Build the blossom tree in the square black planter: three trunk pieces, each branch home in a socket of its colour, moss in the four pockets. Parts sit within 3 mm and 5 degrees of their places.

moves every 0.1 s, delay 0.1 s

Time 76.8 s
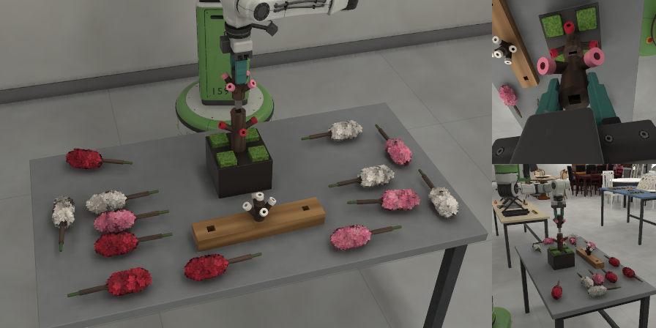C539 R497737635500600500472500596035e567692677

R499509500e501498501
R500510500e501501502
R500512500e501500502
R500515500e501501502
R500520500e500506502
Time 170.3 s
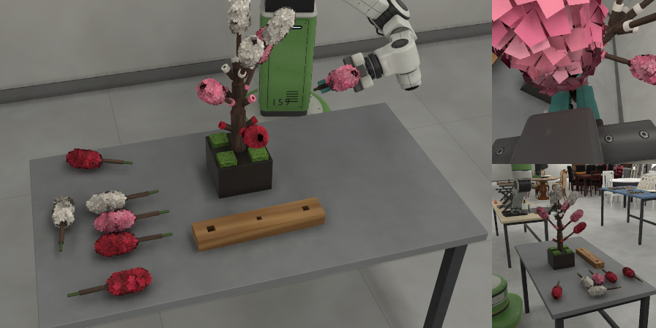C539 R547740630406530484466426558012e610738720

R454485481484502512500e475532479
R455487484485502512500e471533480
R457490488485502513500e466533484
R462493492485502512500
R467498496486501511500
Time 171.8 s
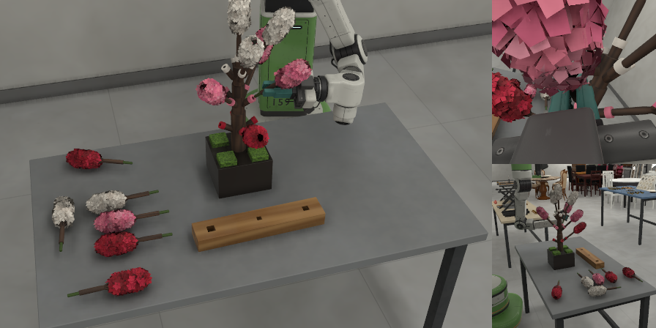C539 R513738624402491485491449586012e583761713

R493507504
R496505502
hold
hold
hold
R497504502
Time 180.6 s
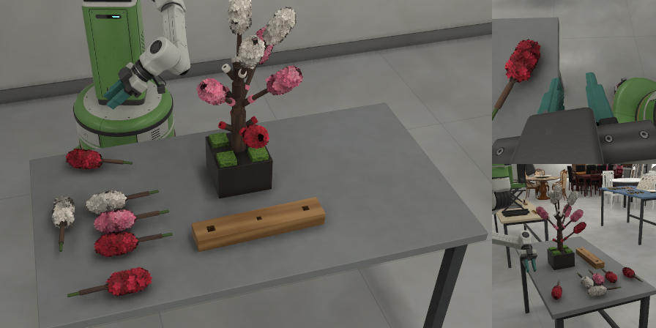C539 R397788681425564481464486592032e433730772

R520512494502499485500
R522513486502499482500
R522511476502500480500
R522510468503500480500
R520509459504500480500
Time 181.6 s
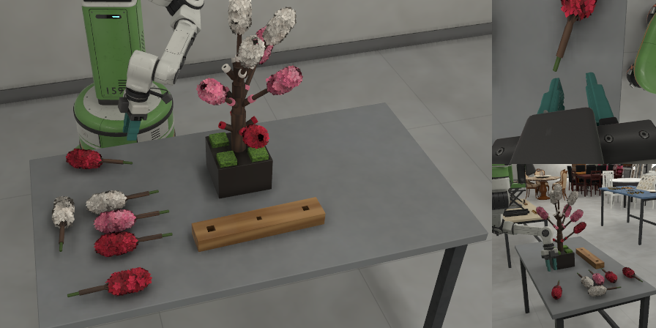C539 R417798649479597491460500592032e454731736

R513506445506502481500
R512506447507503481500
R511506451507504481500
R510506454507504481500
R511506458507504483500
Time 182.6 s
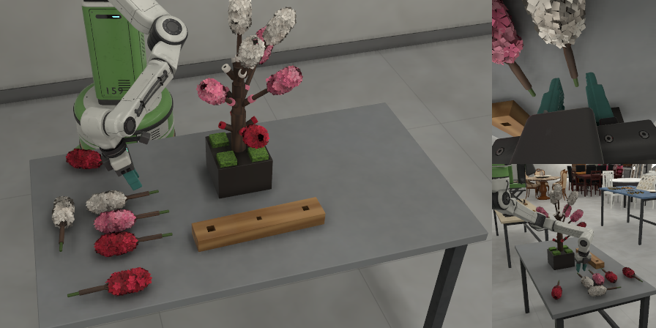C539 R426806606529595509468500595032e447726670

hold
hold
hold
R502511501
R504522502
R504527502
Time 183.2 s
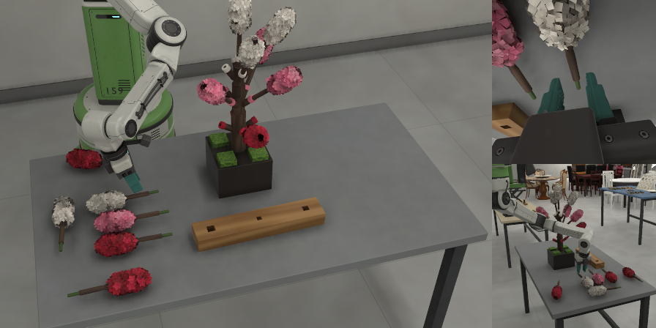C539 R427809606529595510468500595032e446726670

R503525501500500500475
R503520501
R502515501
hold
R500502500
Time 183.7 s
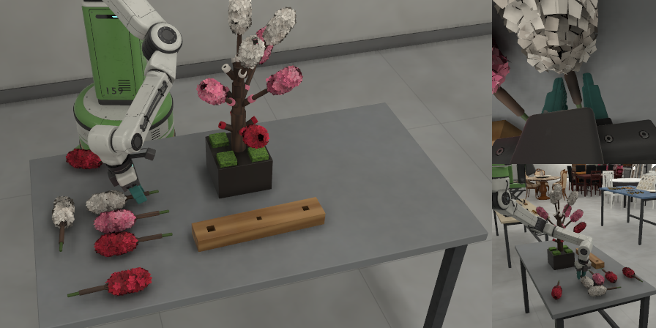C539 R428820607529595510468500595020e443731671

hold
hold
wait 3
R500490500
R500479500e509489500
R501465500499499501500e515483503
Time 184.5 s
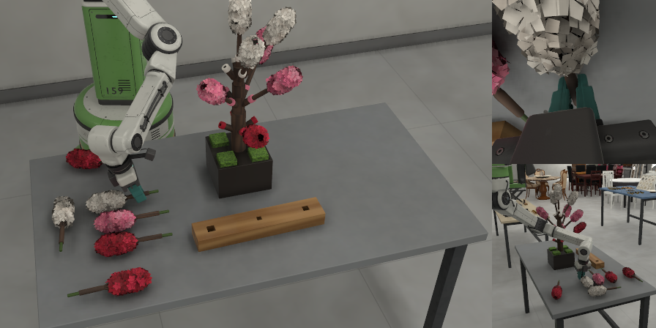C539 R428819607529595510468500595012e443731671

R501457501497498501500
R504451503492496502500
R506450504488495503500
R509452506485493504500
R511455507483492505500
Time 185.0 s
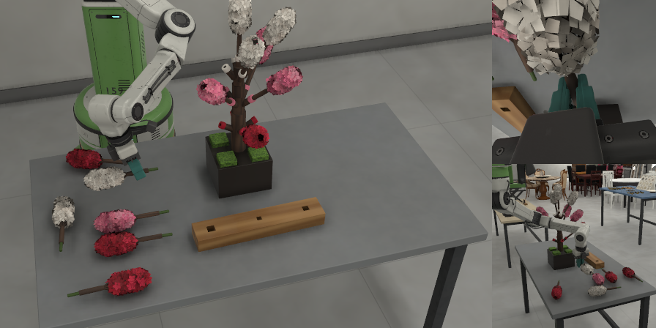C539 R430796607527596501464509593012e453723678

R513457509482492505500
R516456511482493505500
R518455513483493505500e514492549
R521453514483493505500e511492550
R522451514483493505500e507494551
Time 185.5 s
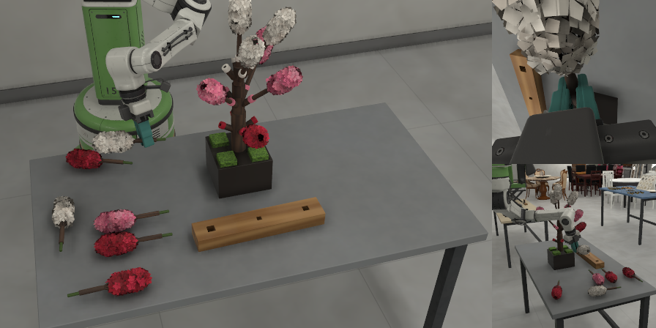C539 R437773612520594473450533580012e463719702

R523450514482493505500e502496550
R524450514482493505500
R524450513483493505500
R525449511483493505500
R525449510483493505500
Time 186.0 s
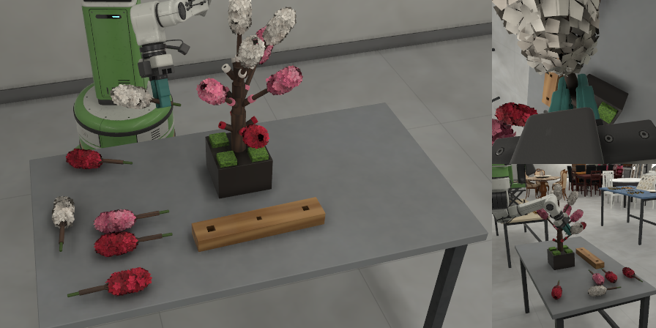C539 R449747620517583447437550559012e464717727

R526450509482493505500
R526451507482493505500
R526455505482493506500e491507520
R527460504482493506500e490509516
R528468504482493506500
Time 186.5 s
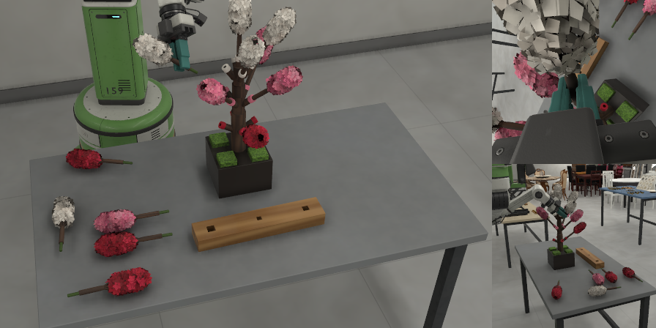C539 R462722624518565426426558533012e460719742

R529476504482493506500
R526488504484494506500
R524498504486494506500
R519506504490496504500
R513510503495498502500
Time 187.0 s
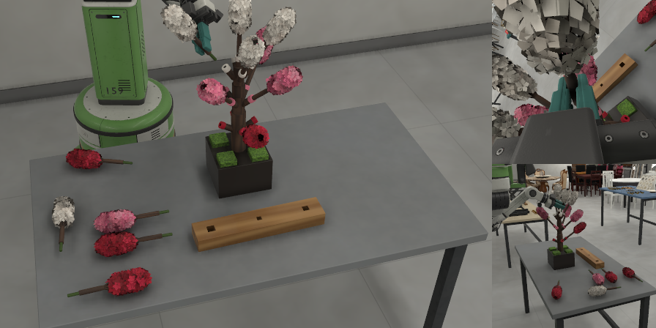C539 R477711626521543412417555507012e451730746

R507508502
hold
R499500500500500500500
R499500500
hold
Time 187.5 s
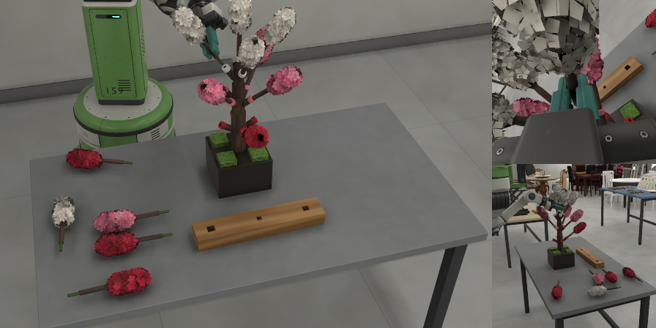C539 R480714627522540411416554503012e447735747

R501501500500500501500
R504504501
R506507501500500501500
R506509501
R504507501
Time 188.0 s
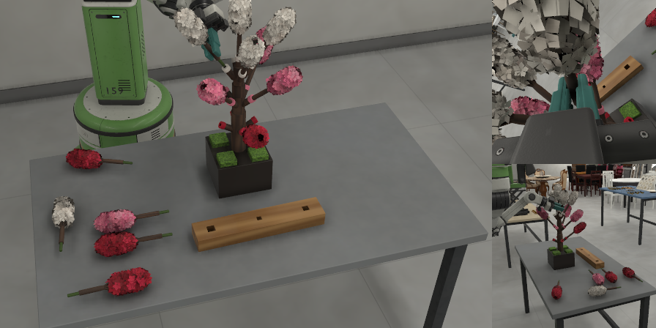C539 R482716627522540411415553503012e447736747

R502504501
hold
hold
hold
R503506501e499500503
R505510502
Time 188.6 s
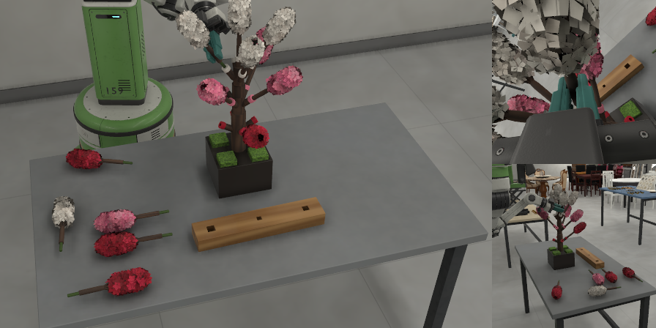C539 R482718627522539411415553503012e445737747

R506512502
R505512502501500500500
R505511502
R504510501
R503507501
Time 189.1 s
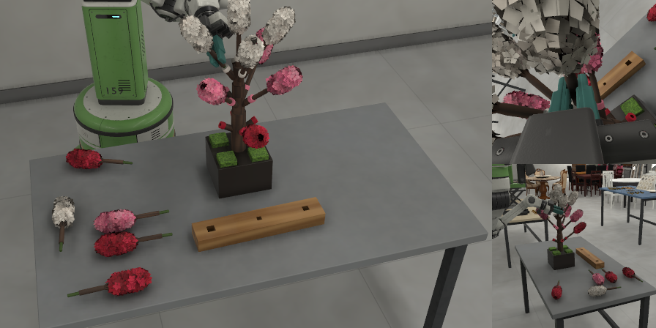C539 R485722628522539410416554503012e443739748

hold
hold
R501502499
R500500499501500501520
hold
R500500500500500500500
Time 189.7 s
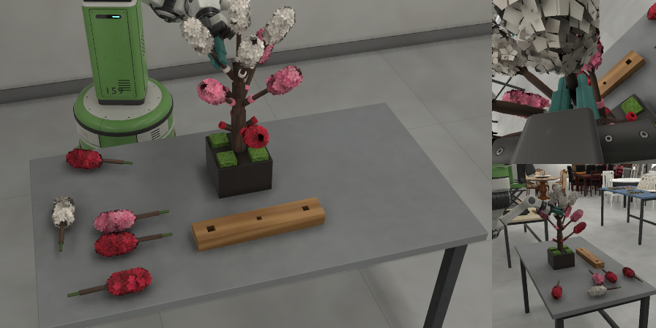C539 R485722628522539411416554503012e443739748

hold
hold
hold
hold
hold
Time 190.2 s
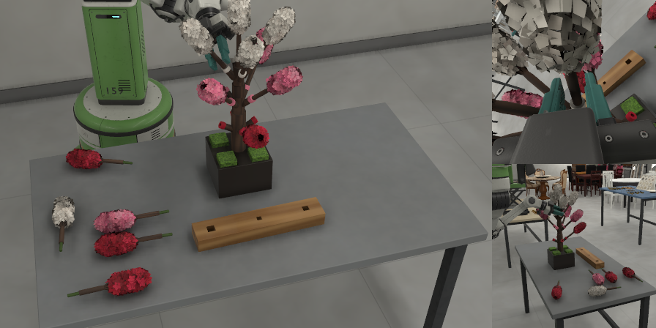C539 R485723628522539411416554503032e443739747

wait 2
R497495510
R495491521
R493492525
R490497523
R486508519502501498500e483506516
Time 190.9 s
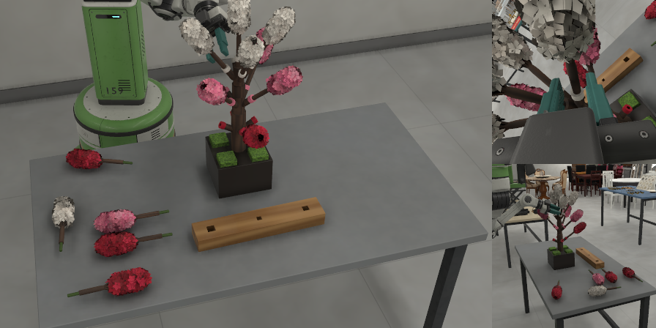C539 R483720635522539411416554503032e440739752

R482519516505503494500
R477533510508504490500
R472542504510505488500
R470547498512505488500
R471548493512505488500
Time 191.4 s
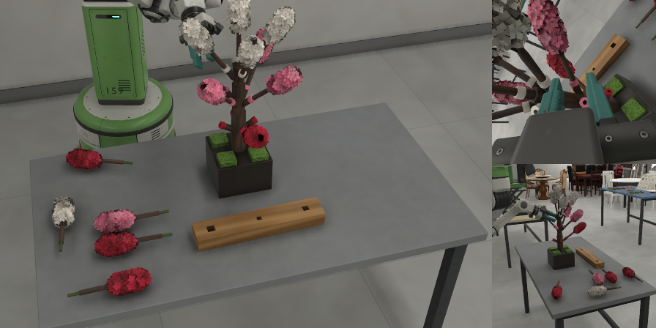C539 R473732642523545414424563513032e429746758

R471547487512504489500
R472545483513504490500
R473543477514504490500
R474540472514504490500
R475536467514504490500
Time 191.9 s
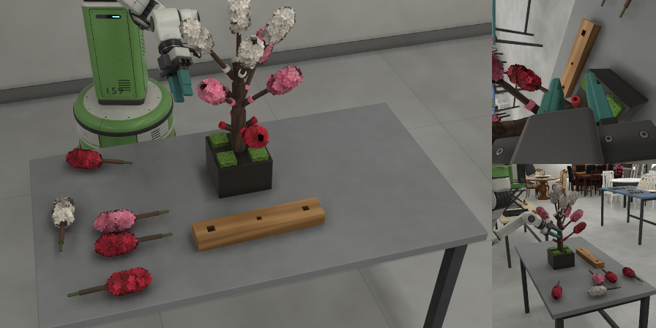C539 R458756634527558423439572533032e423751755

R478533463515504491500e510513453
R480530459516504491500e510513444
R481528458516503492500
R483528459516503492500
R485528460516504493500
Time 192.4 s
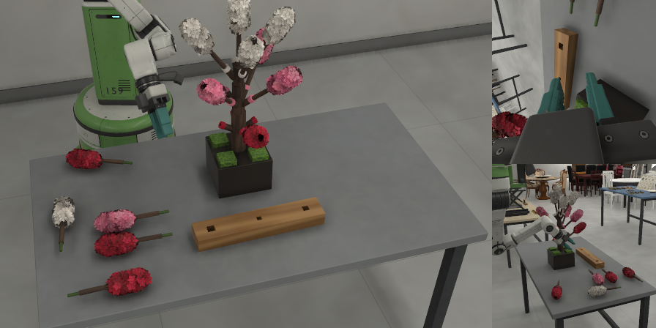C539 R446775613533573441455568559032e429757724

R485531461517504494500
R486533463518504495500
R486535467518505495500
R488535472517505496500
R489534478517505497500
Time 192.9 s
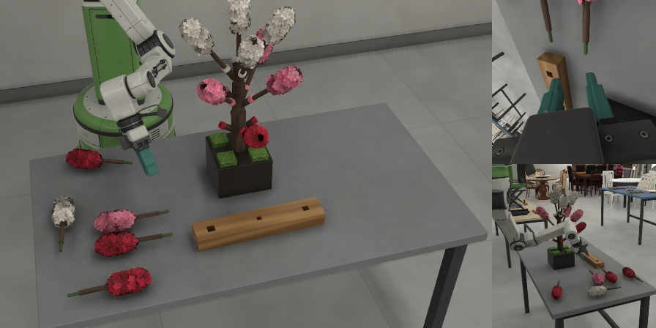C539 R439791595537584461466552579032e434753700

R491531483515505498500
R494524489510503498500
R497517494504502499500
R499509497
hold
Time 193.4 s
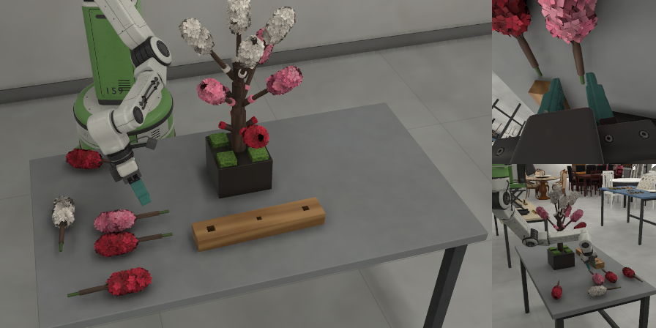C539 R435805587539589477474534590032e432749682

hold
hold
R502510499
R504521498
R505527497
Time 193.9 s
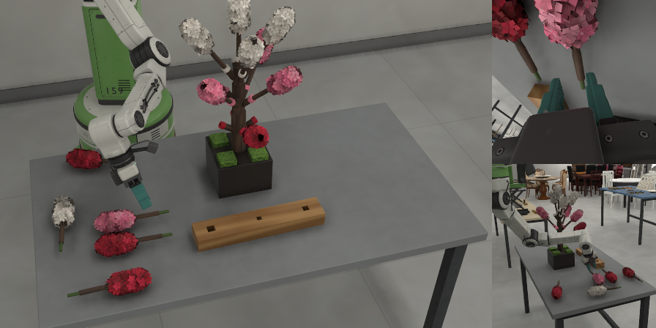C539 R436809587539589477474534590032e432749682

R505524497500500500475
R505519498
R503514498
R501508499
hold
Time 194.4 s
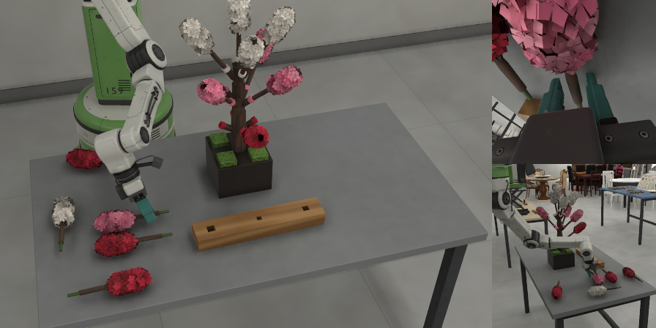C539 R438819585539589477474534590031e429750680

hold
hold
hold
hold
hold
R500490500
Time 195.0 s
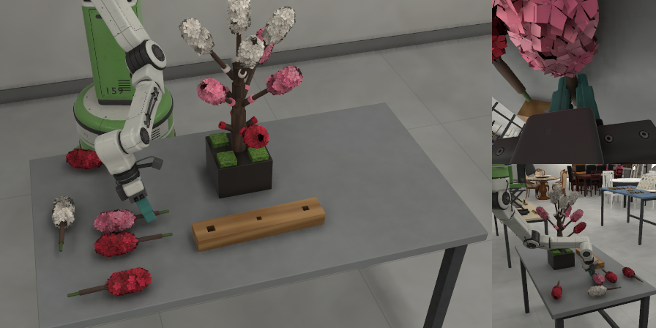C539 R438820585539589477474534590012e429750680

R500479500
R501467502498500501500
R501461504495500503500
R502460507490500506500
R503463511486501508500e508508538
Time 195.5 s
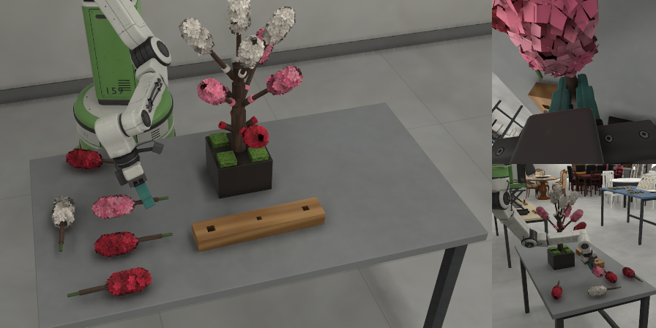C539 R438805586536589472473538588012e432750684

R505465515484501508500
R506465519483501509500
R506465523483501509500
R508464528483501509500
R509463532484501509500
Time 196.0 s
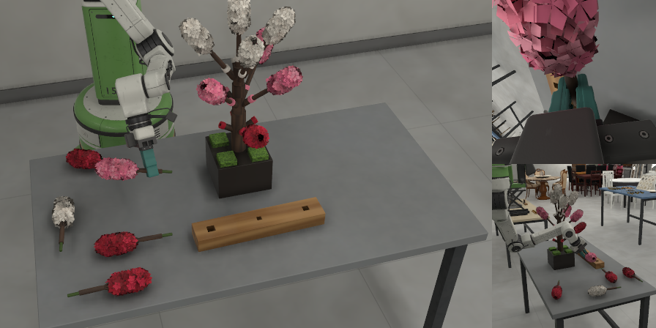C539 R441787596522581446467558575012e432756707

R511463534484501509500
R512464536484502509500
R512465537484502509500
R513465538485501509500
R515465539485501510500
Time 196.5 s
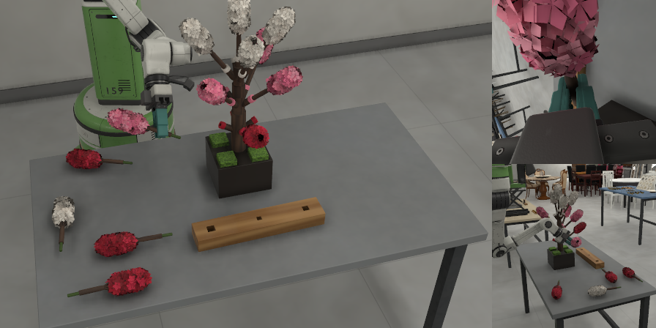C539 R446768614509565424459572556012e424759732

R517466539485502510500
R518466537484502510500
R520466535484502510500e484499522
R522466533484502510500
R524467529484501510500
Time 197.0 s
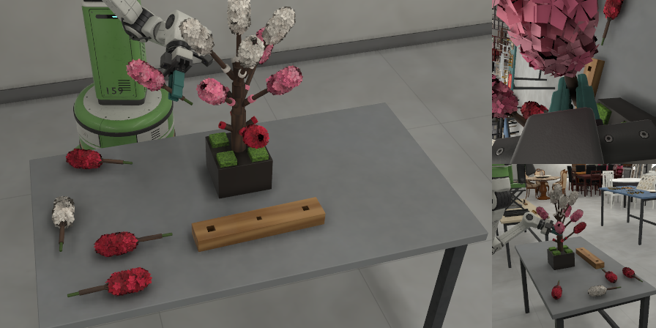C539 R455749634498542409447577536012e416758750

R525469524484501510500
R528474519484501511500
R529479513484501511500
R526488506486501510500
R522496500489500508500
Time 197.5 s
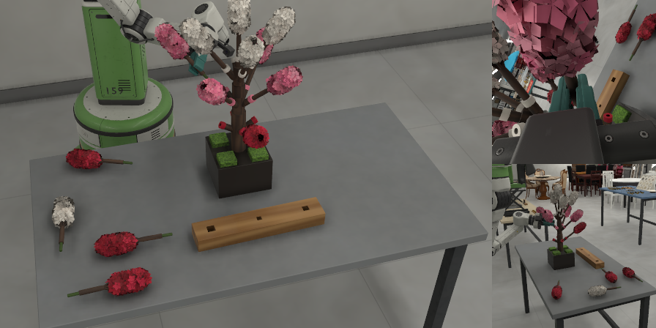C539 R469736644490513401433573516012e414759749

R518504497493500505500
R513508496496500503500
R507506497
R502502499500499500500
hold
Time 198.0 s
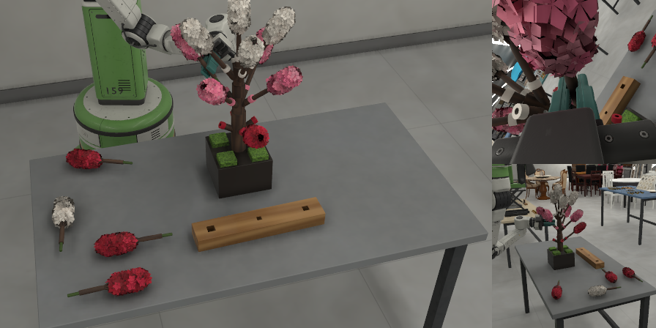C539 R476738643489503401428569510012e416760743

hold
hold
R503502498e505496503
R506504497500501501500e508496502
R507507497
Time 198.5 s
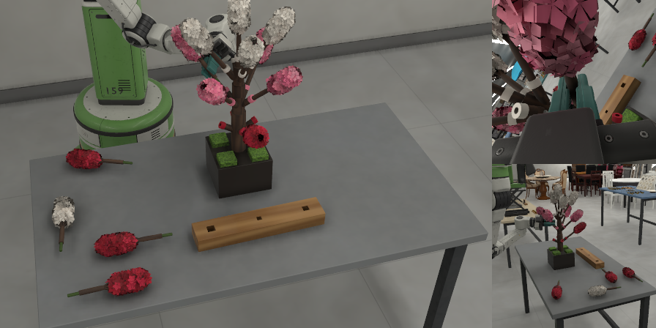C539 R477738643490504401429569510012e416760744

R506507496
R504504498
hold
hold
R503505498501499500500
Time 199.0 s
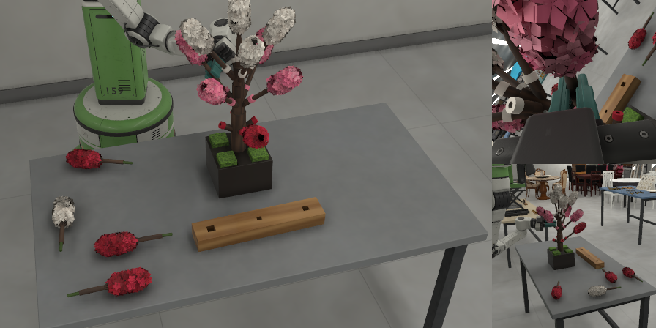C539 R479740642489503401428569510012e418759743

R505509496
R507511495
R507511496
R506509496
R505508497
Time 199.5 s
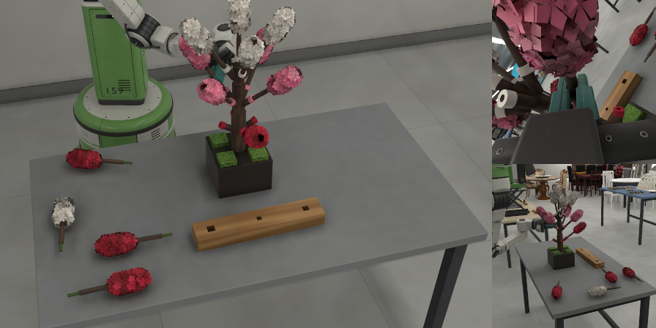C539 R482743640490503401429569510012e419759741

R503506498
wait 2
R500502500501500500520
R499500500
hold
R499500500500500500500
hold
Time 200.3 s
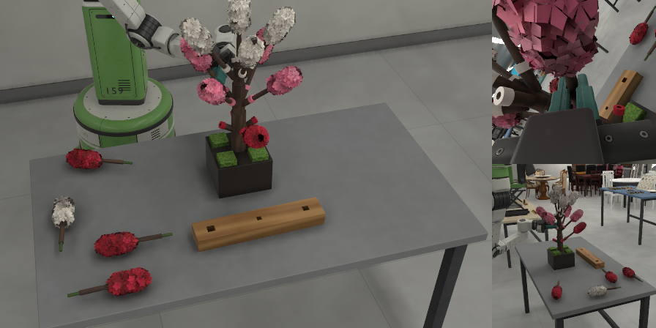C539 R483744640490504401429569510013e420759741

hold
hold
hold
hold
R501499512
R502499523e495498511
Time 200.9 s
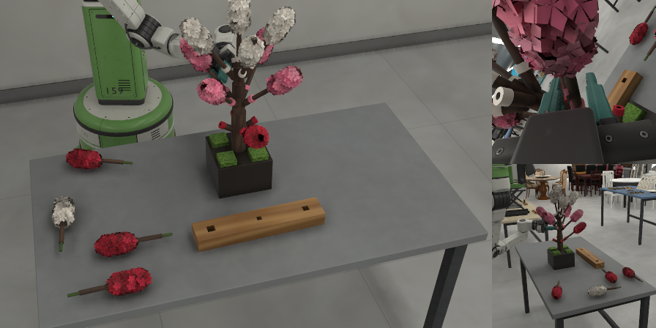C539 R482744640489503401429569510032e420759741

R502502527501500500500
R500508523502501499500
R497519517506501496500
R494529512511501494500e494498511
R488540506515501492500e492499511
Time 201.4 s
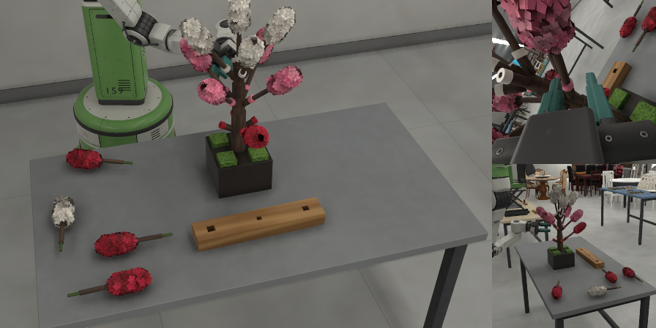C539 R482750651489510401431571514032e416759745

R483547499517501490500e489502508
R478549490517501490500e486505502
R476548483516501490500e487506499
R473543475516501491500e489505496
R473539469515500491500e494504495
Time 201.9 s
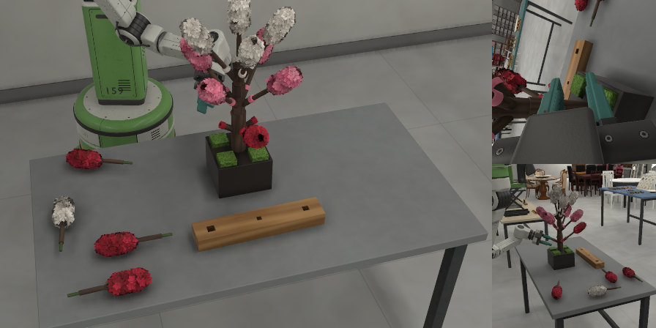C539 R472774647492539408444575536032e410761748

R473533465514500491500e499503492
R473529462514500491500
R474524458514500491500
R476521456513499491500
R477518454512499492500e508507465
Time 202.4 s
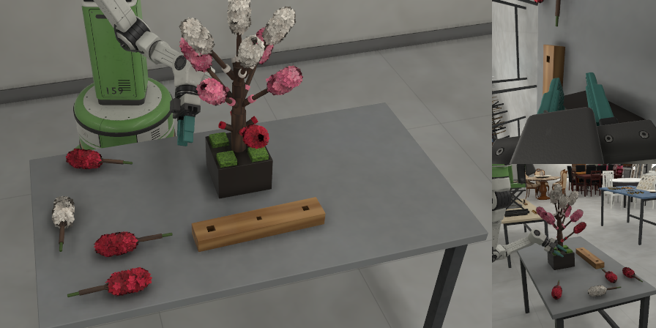C539 R457790625501563422457570556032e412763740

R479516454512499492500e506507459
R481513456512499492500e508505457
R484511459512499493500
R486509462511499493500
R487508463510499493500
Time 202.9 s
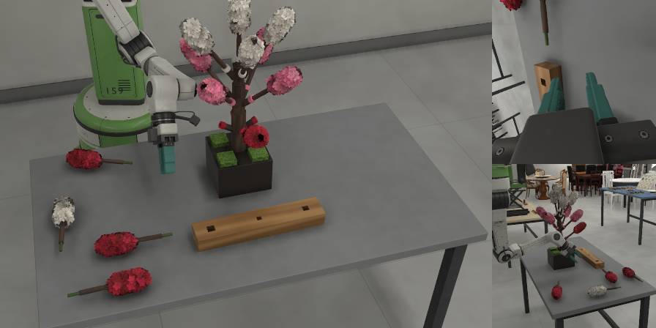C539 R448797604510576436464563569032e416765723

R489507463511499493500
R489507461512499492500
R490506459513499491500
R490506458514499491500
R492506460515498490500
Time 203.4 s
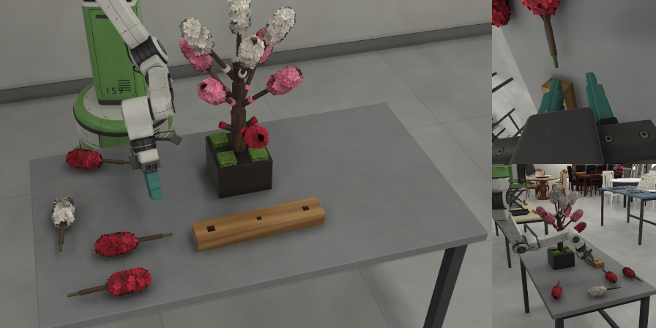C539 R442801584522586453471551581032e428757698

R493506464515498489500
R495505469514498490500
R497505473512499492500
R498505481507499496500
R499505489
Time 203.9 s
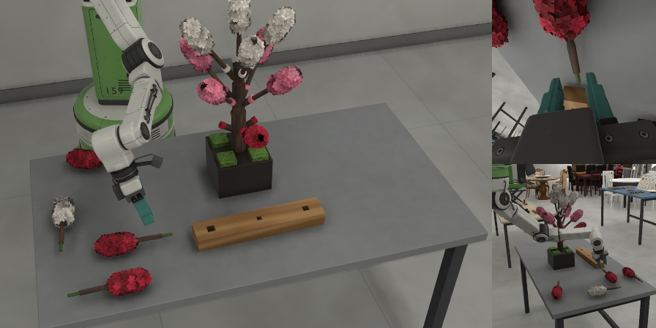C539 R439804567538589476476535591032e429741666

R500504496500500500500
hold
hold
hold
R502511499
R505521498
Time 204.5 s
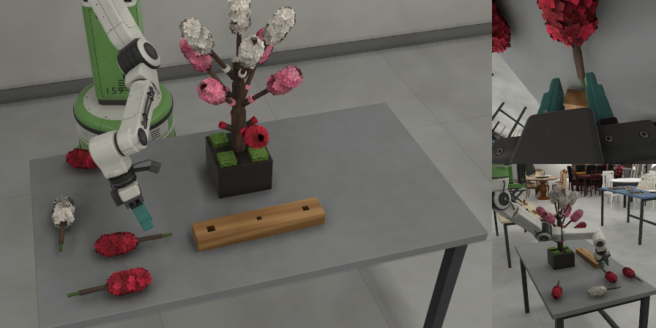C539 R439806565538590476475534591032e427739661

R505526497
R505524497500501500475
R504520498
R503514499
R502507499
